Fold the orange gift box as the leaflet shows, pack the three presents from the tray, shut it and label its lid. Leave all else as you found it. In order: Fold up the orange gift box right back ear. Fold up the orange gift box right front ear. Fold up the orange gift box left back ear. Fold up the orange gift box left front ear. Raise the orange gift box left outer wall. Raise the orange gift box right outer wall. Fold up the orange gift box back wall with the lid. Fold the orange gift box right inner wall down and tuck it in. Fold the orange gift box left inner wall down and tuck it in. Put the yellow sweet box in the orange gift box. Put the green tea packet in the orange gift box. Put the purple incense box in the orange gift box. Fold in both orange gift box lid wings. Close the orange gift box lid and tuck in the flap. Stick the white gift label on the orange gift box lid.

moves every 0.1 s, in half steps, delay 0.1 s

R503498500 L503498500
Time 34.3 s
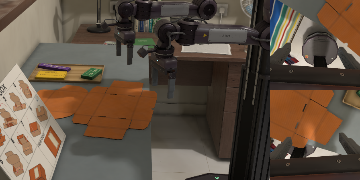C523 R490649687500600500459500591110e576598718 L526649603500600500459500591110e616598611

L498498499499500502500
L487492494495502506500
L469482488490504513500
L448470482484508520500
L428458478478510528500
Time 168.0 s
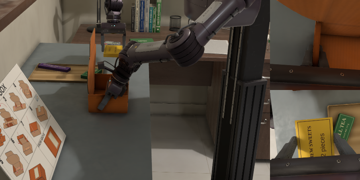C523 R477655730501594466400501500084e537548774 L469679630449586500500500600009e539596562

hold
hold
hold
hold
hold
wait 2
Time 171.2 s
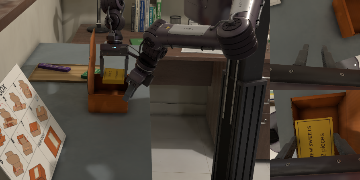C523 R481657657500594465400500501084e494562748 L495654598460590516537500593030e569577527

hold
hold
L500500497
hold
hold
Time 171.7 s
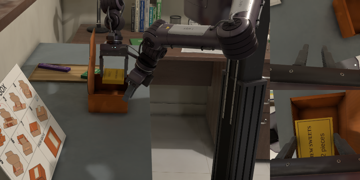C523 R481657657500594465400500501084e494562748 L495654598460590516537500593030e569577527

hold
R495508493
R486520486
R485536483
R488550486
R494560488
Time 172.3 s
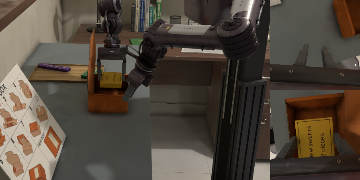C523 R478664654500594465400500501084e491566743 L495654598460590516537500593030e569577527

R499564492e485526468
R502556497
R500540500
R502528501
R503518500500500500510
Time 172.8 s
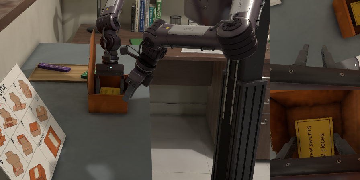C523 R477679653500594465400500501084e489572738 L495654598460590516537500593030e569577527

R503508502
R502500501
hold
hold
hold
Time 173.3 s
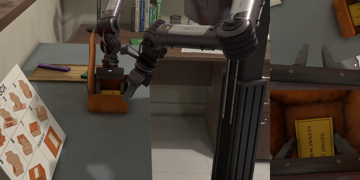C523 R477681653500594466400500501094e489572738 L495654598460590516537500593030e569577527

R500496500
R502474501
R503450502
R503430505
R505420509
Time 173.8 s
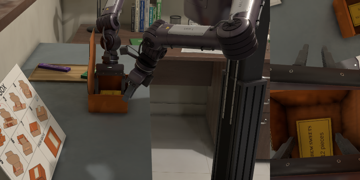C523 R477674653500594466400500501094e490568741 L495654598460590516537500593030e569577527

R512428520
R518444535
R522460559
R524472578500502500497
R519484592500504500500
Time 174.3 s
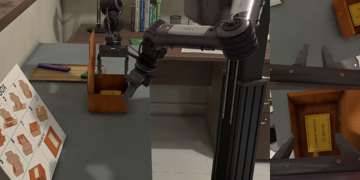C523 R481658664500594466400500501094e501560755 L495654598460590516537500593030e569577527

R509494597500506500500
R504498601500508500500
R501500601500508500497
R501500601500508500500 L501500498
R497500603500508500497
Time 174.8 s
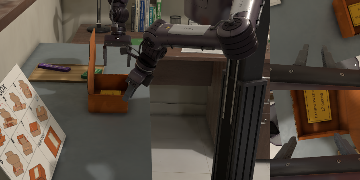C523 R483656691497594465400500508088e523553770 L495654598460590516537500593030e569577527

R483500599500512500500
R468500595503514500497
R456502590503518500500e521500506
R448504581500518500500
R445504566500518500500
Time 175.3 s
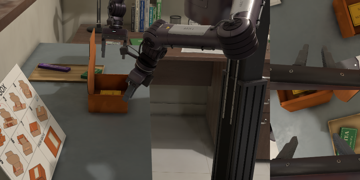C523 R474657718493594467402500521082e533550773 L495654598460590516537500593030e569578527

R444504548500514500500
R433508523502512501500
R427514505502512501500
R433514495500510500500
R447510493500506500500
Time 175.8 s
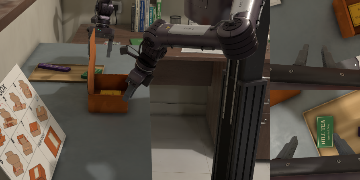C523 R456660727489594467406501533082e522553769 L495654598460590516537500593030e569578527

R471504495502504501500
R494500498
hold
hold
hold
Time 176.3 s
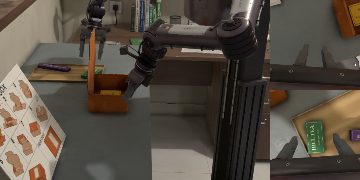C523 R450661726488594468406500535082e519554768 L495654598460590516537500593030e569578527

hold
R499518494
R500540490500500500497e470508486
R501558486e463512478
R500564484
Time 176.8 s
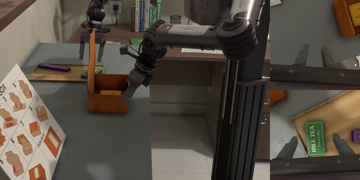C523 R450667724488594468406501535082e514556765 L495654598460590516537500593030e569577527

R502558488
R502542494
R502528497
R504520498
R502510497
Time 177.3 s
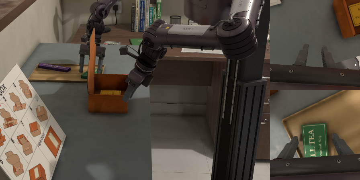C523 R450681722488594468406501535079e509561761 L495654598460590516537500593030e569577527

R501502498
hold
R503496500500500500497
hold
hold
R503498500499500502497
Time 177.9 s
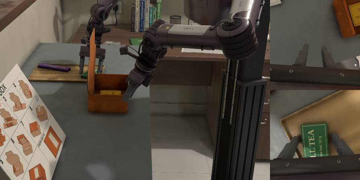C523 R450681722488594468406501535076e508561761 L495654598460590516537500593030e569577527

R501498498499500502497
hold
R501498498502500501497
R503498500
R504498498500500500497
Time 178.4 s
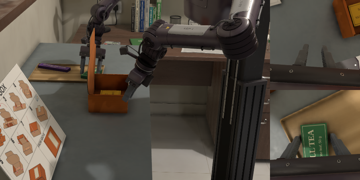C523 R450682722488594468406500535070e509561761 L495654598460590516537500593030e569577527

hold
R503498500500500500497
hold
R501498498500500500497
hold
